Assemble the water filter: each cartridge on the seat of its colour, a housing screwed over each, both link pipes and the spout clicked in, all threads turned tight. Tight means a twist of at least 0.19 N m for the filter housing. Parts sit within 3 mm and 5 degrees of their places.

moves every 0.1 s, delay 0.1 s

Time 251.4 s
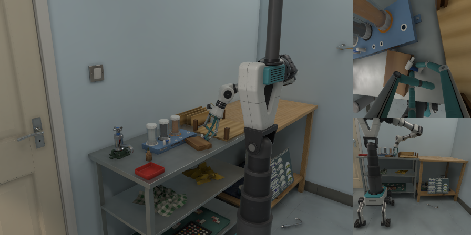C517 R538666671458591495590542507047t500554654i516509699m485509700e653578688

Rm503498501
Ri496498500m504497500
Ri495497499m505497499
hold
Ri495497499m505498499
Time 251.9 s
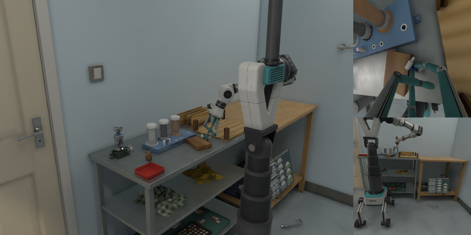C517 R538666671458591495590542507039t500554654i511506700m489505700e653578688

Ri494498499m507497498
Rm508498498
Ri492499498m508499498
Ri491500498m508500498
Rm508501498
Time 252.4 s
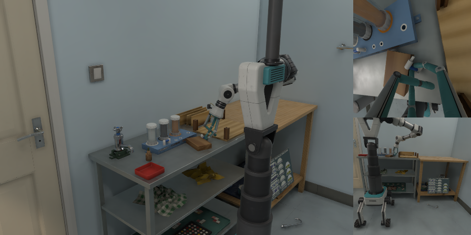C517 R538665671458591495590542507038t500554654i511505701m491504700e653578688

hold
hold
R501494499
R501487498500499499500
R499478493502497498500
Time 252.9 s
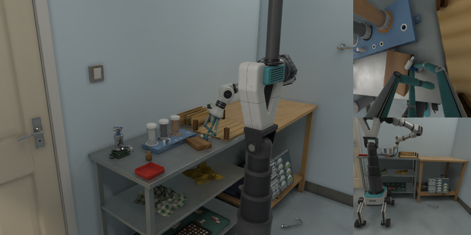C517 R538665671458591495590542507038t500554654i510506701m491505701e654577688

R493471486505495495500
R480471472509490490500
R468475460512486485500e423509518
R458483451515481480500
R453488447516478476500
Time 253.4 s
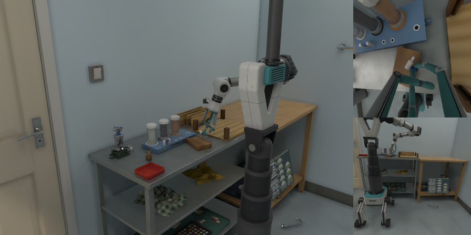C517 R532655663469595499593530522038t500554654i510506701m491505701e632580693

R450494445516476473500
R450498444515475472500
R451506445513475472500
R455514447511476473500e383495451
R462525456508480477500e406492451
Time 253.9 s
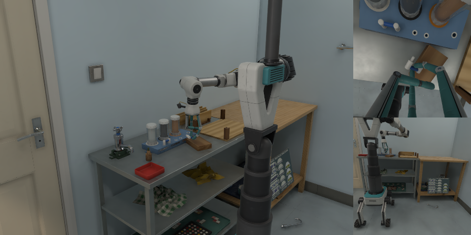C517 R514656642504599515582488555038t500554654i510506701m491505701e576581683

R471532466506484482500
R483533480504489488500
R492528489502493493500
R498520496
R500512498500499499500
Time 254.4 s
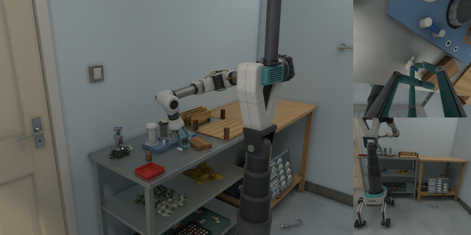C517 R506667632523594525565467568038t500554654i510506701m491505701e557583669

R500506498
hold
hold
hold
R500500499i503502500m497502500
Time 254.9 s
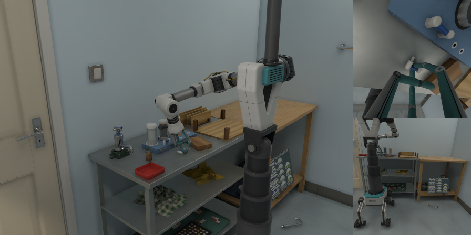C517 R506670631523594525565466568038t500554654i510506701m491506701e557583669

Ri503501499m497501499
Rm497501499
Ri503501500m497502500
Ri504503501m496503501
Ri503502501m497502501
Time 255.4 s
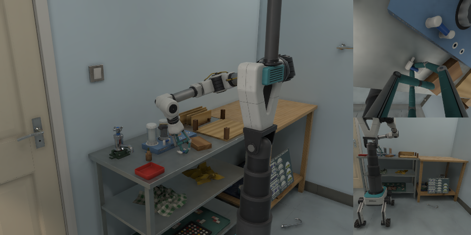C517 R506670631523594524565467568044t500554654i514508700m487508700e557583669

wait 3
R500498499
R500497499
R500492499
R500487498i501500499m499500499
R501483498503505505500m499501499
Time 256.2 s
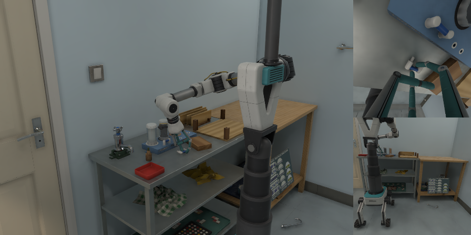C517 R506669632523594524565467568047t500554654i516510701m485509701e557583669

R502483498505512510500m499501499
R503485498508521518500m499501500
R504487498510528525500
R504488498510533530500
R504489497509535533500
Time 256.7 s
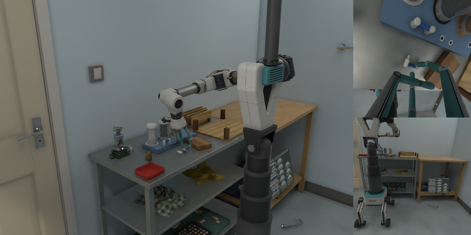C517 R506663632509595529585478547049t500554654i517510700m483510700e562581674

R504490497507535534500
R504491497504535535500
R504491497502535536500e516504509
R504492498500534537500e510493509
R504494500497533537500e506485509
